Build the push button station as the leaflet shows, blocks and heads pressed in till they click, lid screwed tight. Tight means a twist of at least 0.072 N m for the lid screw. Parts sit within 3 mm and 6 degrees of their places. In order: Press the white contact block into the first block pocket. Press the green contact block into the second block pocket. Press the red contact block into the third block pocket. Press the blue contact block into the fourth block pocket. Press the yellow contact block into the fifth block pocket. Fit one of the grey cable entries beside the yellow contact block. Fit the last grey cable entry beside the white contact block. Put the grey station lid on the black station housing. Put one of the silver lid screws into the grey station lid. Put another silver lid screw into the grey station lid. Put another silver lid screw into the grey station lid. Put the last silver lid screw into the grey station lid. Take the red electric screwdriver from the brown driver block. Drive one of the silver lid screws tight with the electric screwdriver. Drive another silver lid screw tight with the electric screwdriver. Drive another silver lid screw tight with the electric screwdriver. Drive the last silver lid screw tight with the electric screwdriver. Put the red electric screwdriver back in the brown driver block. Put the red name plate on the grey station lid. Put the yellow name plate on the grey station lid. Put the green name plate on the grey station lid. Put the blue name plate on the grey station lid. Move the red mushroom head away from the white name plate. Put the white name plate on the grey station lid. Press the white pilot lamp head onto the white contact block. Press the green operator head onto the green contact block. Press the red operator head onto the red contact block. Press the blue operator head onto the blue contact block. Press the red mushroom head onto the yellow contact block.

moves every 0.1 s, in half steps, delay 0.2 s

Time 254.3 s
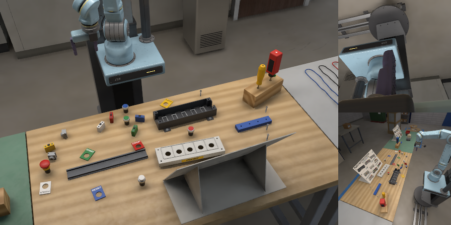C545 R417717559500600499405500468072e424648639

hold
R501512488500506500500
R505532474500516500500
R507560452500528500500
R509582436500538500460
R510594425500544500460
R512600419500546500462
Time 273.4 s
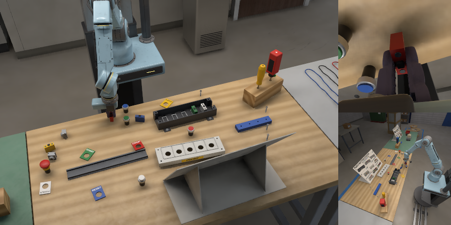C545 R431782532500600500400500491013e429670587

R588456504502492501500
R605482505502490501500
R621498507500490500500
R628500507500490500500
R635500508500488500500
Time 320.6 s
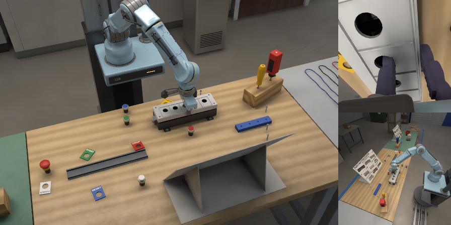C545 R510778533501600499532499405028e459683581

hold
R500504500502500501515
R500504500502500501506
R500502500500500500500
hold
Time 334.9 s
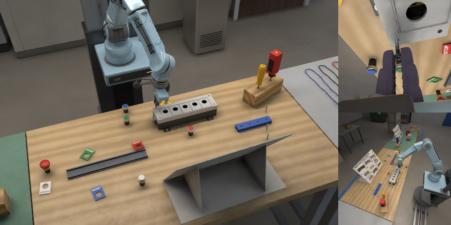C545 R478769534485599493531498405008e448670591

hold
hold
R500512500
R500522500
R500526500
R500520500
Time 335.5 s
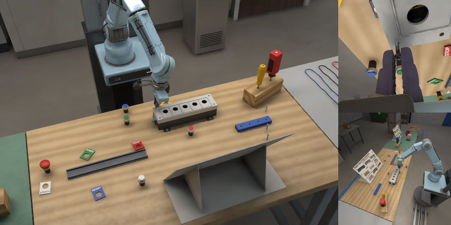C545 R478772534485599493531498405008e449671590

R500512500
R500506500501500498514
R500500500501500498505
hold
R501500496
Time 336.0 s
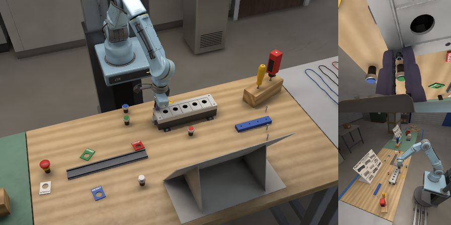C545 R478775535485599494531498405012e449672589

R501494498498500499500
R505476494497502498500
R510462487495508496500
R524464473493518492500
R541476456490530487509
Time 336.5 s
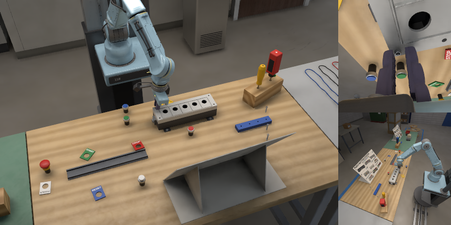C545 R479770533487599492528496404013e448670591

R560492435486544482500
R572498419483556477500
R581500411483562469500
R587500406484566465500
R589500404488566463500
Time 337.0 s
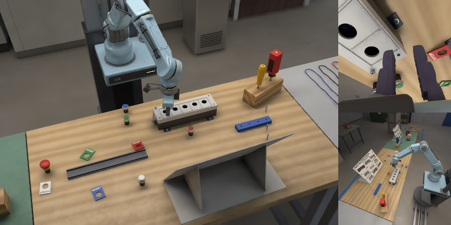C545 R495767515500598482483483403022e456678584

R587500406491564463500
R581500411492560464500
R571500421496552466500
R558504434498542470500
R542512452497532478500
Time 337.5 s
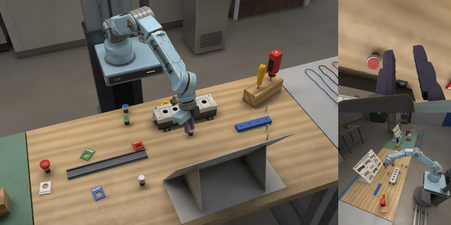C545 R518767490519593470428492431022e467698573

R526520472498520486500
R511524489499508494500
R502518494
R501508498498500499500
hold
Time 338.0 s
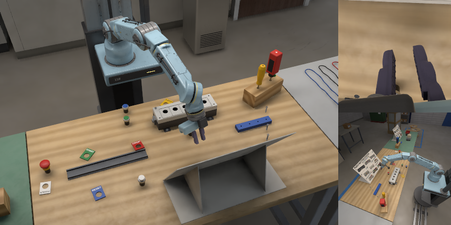C545 R524771483523591465418500443022e471708570

hold
hold
hold
B500506500
B500516500
B500528500
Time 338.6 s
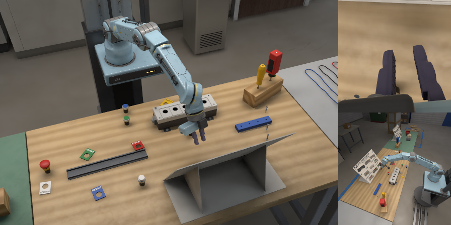C545 R524771483524591465418500443022e472707570

B500539500
B500547500
B500554500
B500559500
B501562500
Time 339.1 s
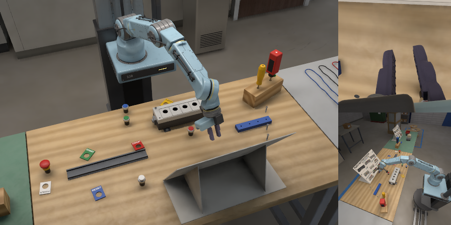C545 R545771491524591465418500443022e492707577

B501563500
B500562500
B500558500
B500552499
B500544499
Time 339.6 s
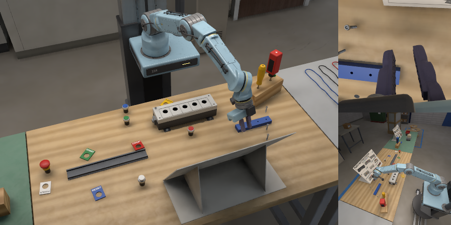C545 R578771502524591465418500443022e524707588

B500535500
B500525500
B500513500
hold
hold
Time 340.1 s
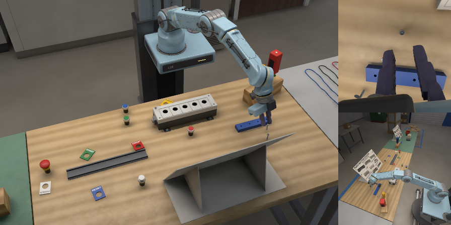C545 R594772507524591465417500444022e540707594

hold
hold
hold
hold
R507496490
R513496483
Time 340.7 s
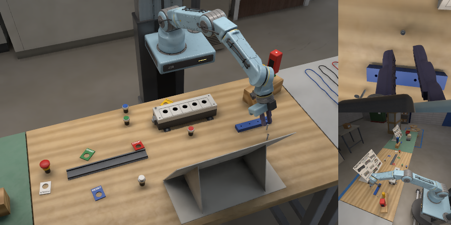C545 R593771507524591465417500443022e540707594

R512516484
R506536492
R505542496
R503538500
R500524500
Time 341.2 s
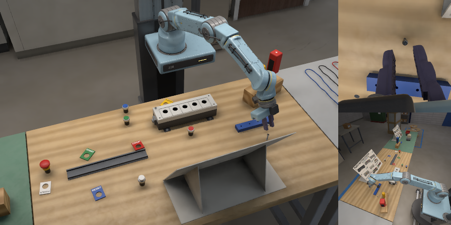C545 R595776504524591465418500443022e542714591

R498510499
R500502500
hold
hold
hold
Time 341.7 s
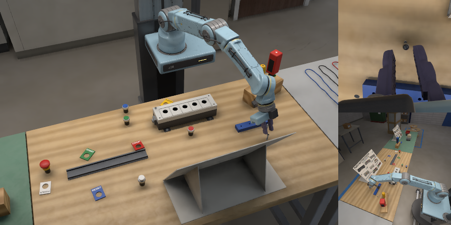C545 R596780504524591465417500443022e543717591

R499508492
R495514484
R494518485
R495514494
R498508499
R498504499500500500478
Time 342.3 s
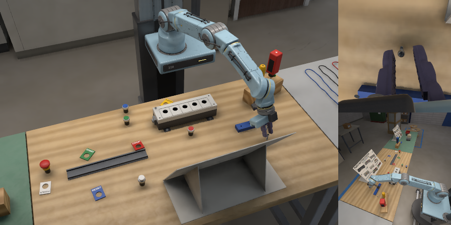C545 R595783502524591465418500443022e542721589

hold
hold
hold
hold
hold
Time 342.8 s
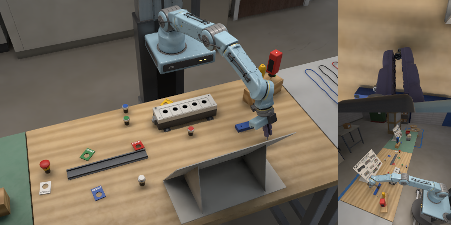C545 R595784502524591465418500443008e542722589

R500496500
R498476499
R494448501
R480416503
R462400506500498500500
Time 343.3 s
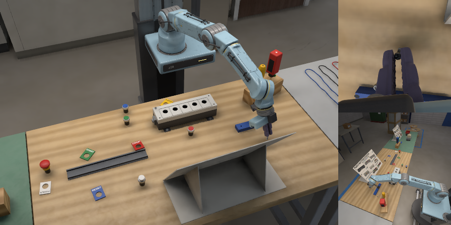C545 R594781501524591465418500443007e542719589

R434408510502496501500
R409430516502494501500
R391458520501492498500
R380478521501492498500
R377494519502492501500
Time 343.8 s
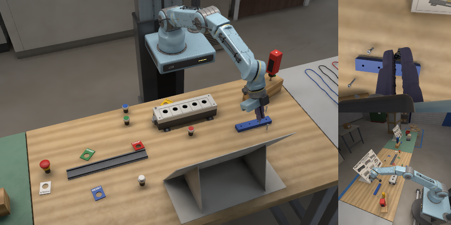C545 R580760504524591466419500441007e532700593

R379500520502492501500
R377500522500492500500
R373498521500492500500
R374500519500492500500
R377500519500490500500
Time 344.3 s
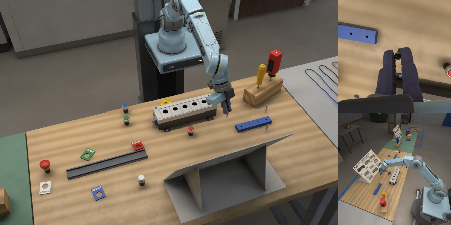C545 R544757510527591468424500435007e503681599

R377500519502490501500
R377500519503492500500
R379500520501492498500
R380500521500492500500
R394500517500494500500
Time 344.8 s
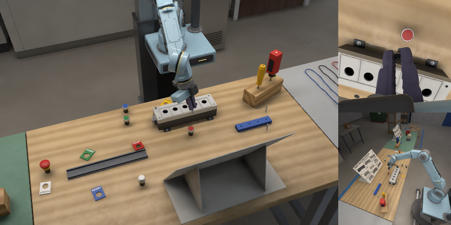C545 R513757515529591470429500429007e485677603

R411506515500494500500
R431520510500496500500
R451534508500498500500
R475538503500498500500
R490532500
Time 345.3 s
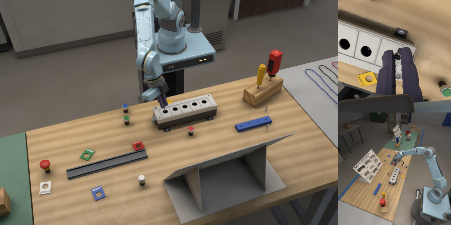C545 R485760520532591472434500425007e466678607

R498520499
R500510500
hold
hold
hold
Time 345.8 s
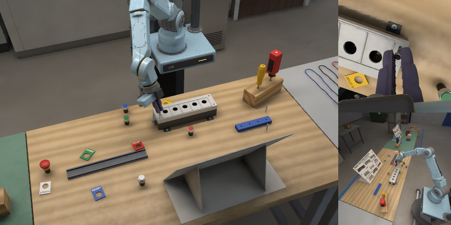C545 R483766520532591472434500425007e465680606

R494502508
R489506511
R494508505
R504508495
R506508492
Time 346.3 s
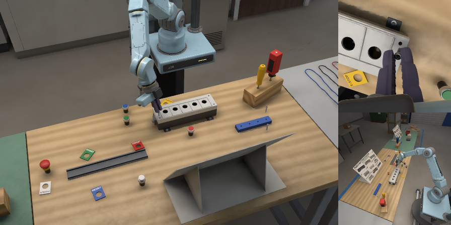C545 R481767521532591472434500425007e464680607

R505506494
R502506497
R500508500
hold
hold
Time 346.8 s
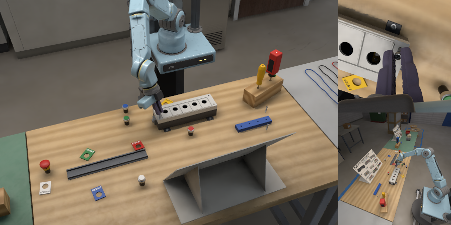C545 R482769520532591472434500425007e464682605

hold
R500510500500500497500
R500522500501500496500
R497524500501500496500
R499520502
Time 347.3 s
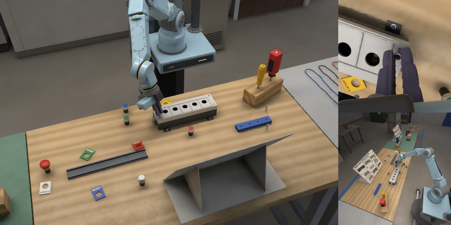C545 R482771520533590472434501425007e463683604

R499510502
R502506501501500498514
R499502502500500500505
R499500502500500500500
hold
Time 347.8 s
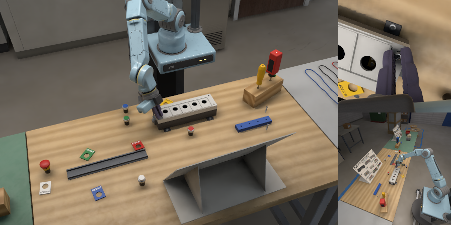C545 R482774520534590472434502425013e461685603

hold
R502498501
R504494501
R509474502
R517458501
R540462498502500501500
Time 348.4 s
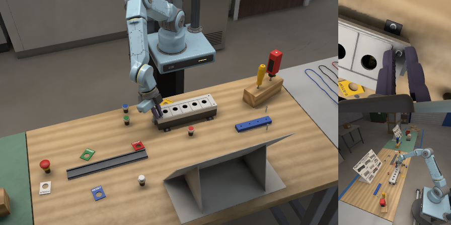C545 R483773520535590472434502425013e462683604

R565480497502500501509
R597490499500500503500
R618496500502500504500
R628500497502500504500
R634500497502500504500
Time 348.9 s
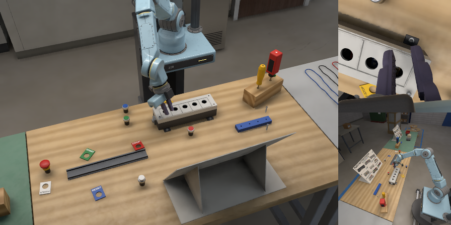C545 R500766520533590473434502425022e476679604

R632500498
R635500498502498504500
R632500498
R632500498500500503500
R632502498502500504500
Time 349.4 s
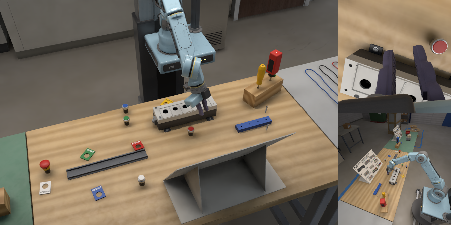C545 R533766519531592475434501425022e495680600

R632500498
R632500498500500503500
R631502497502500504500
R618506497
R602516498502500501500
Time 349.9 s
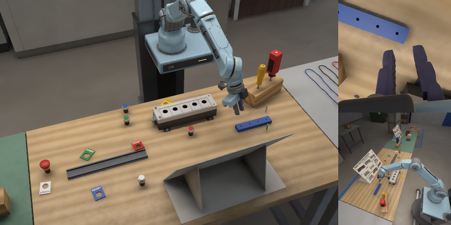C545 R573766519528593477435500424022e525690597

R578538500
R554560499
R526556499
R508540499
R500522500500500500500
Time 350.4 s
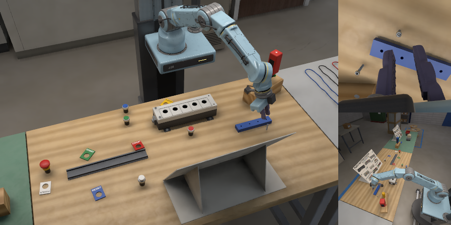C545 R596776518526594478435501424022e539704595

R500510500
hold
hold
hold
R503508492
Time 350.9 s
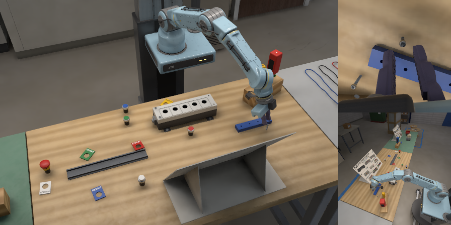C545 R596780518526594478435501424022e539706594

R508516486
R504520488
R499514494
R498508496
R500506497499500502478
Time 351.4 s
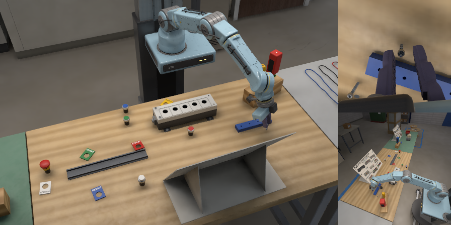C545 R597783516526594478435500424022e540710592

hold
R500500500500500500500
hold
hold
hold
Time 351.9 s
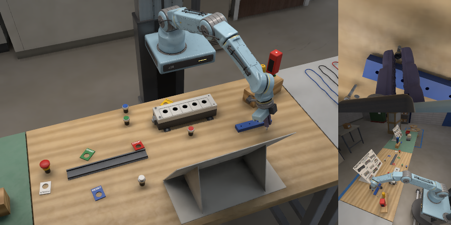C545 R597784516526594478435500424008e540711592

R500496500
R497476500
R493448502
R481418508500504500500
R462402516500506500500
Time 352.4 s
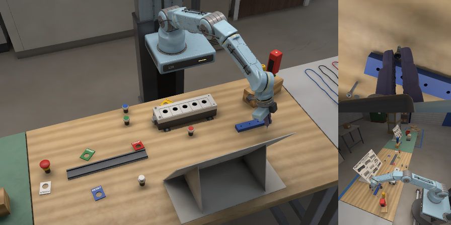C545 R596779516526594478435500424008e540708593

R432414529500508500500
R407434539502512501500
R392464546502516501500
R388486548502516501500
R385498548502516501500
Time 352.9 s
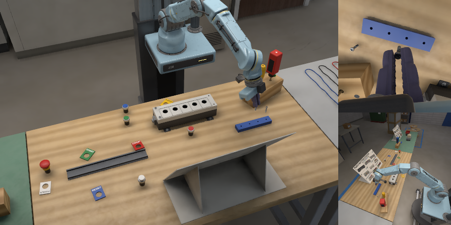C545 R579759523524594475429500430008e530688601

R385498548500516500500
R397500545500514500500
R412502539500512500500
R436514527500510500500
R453524519502506501500
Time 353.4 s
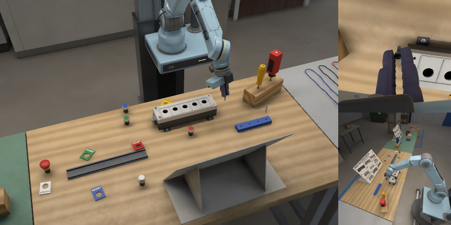C545 R550758536520594472419500441008e513670614

R474530511502504501500
R490528503
R498520499
R500510500
hold
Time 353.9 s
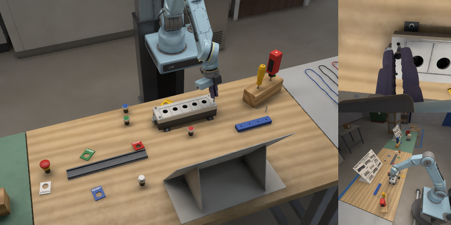C545 R541765539519594472416500445008e509668615

hold
hold
R498504509
R497508513
R500508507
R504506495
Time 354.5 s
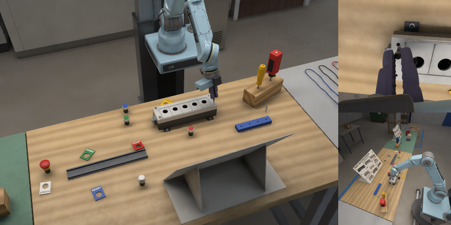C545 R541766541519594472416500445008e509667615

R505508491
R503508492
R500506497
R500506500
R500506500
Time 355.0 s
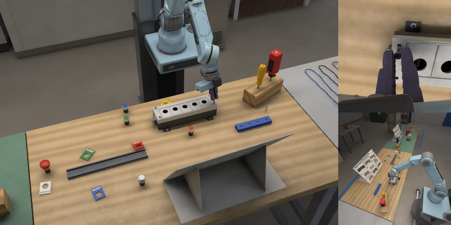C545 R541768540519594472416500445008e509669614

hold
hold
hold
R500512500501500498500
R499524502504500498500
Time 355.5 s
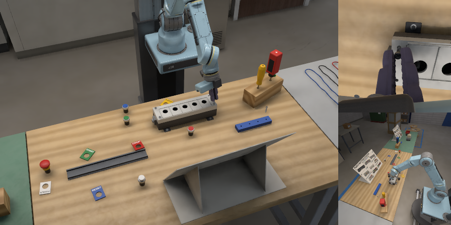C545 R541769540519594472416500445008e509669613

R500526500
R500520500503500500500
R500512500503500500500
R498506499503500500514
R499502502502500501505
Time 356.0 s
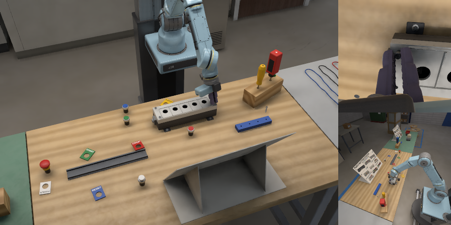C545 R541774540520594474416502445008e509672610

R499502502500500500500
hold
hold
R500502500
R500496500
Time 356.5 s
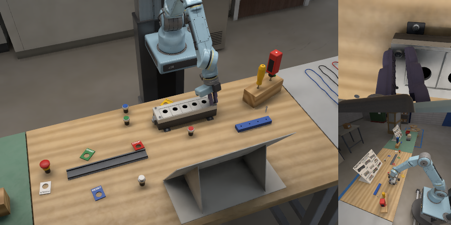C545 R541774540520595474417503445012e509672610

R504480501502494501500
R513466500500488503500
R527472501501476506500
R543486500504460508509
R562498502505440509500
R576500503506426512500
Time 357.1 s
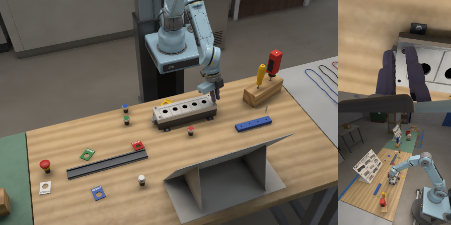C545 R546769540520595478425501434013e509671611

R586500503505418509500
R589500503506416505500
R586500503506416499500
R589500503505414496500
R586500503505416494500
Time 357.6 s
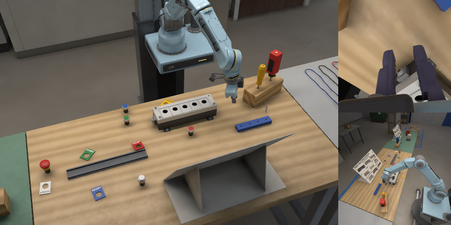C545 R568768541521598499489501401022e515684599

R586502503506416489500
R576506503505426486500
R563512503503438487500
R549532502501452488500
R537552501502466491500
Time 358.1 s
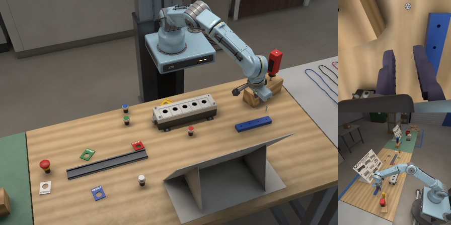C545 R590769542522595520560503420022e526702590

R518552499502482494500
R507534500
R500518500
R500510500500500500500
hold
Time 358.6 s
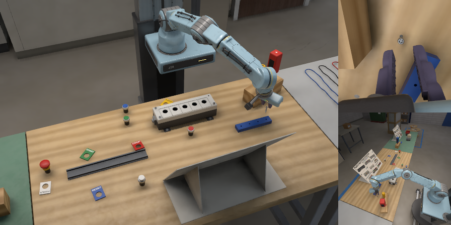C545 R596779542523594526576500435022e531713587

hold
R507508508
R513516513
R512516507
R506514499
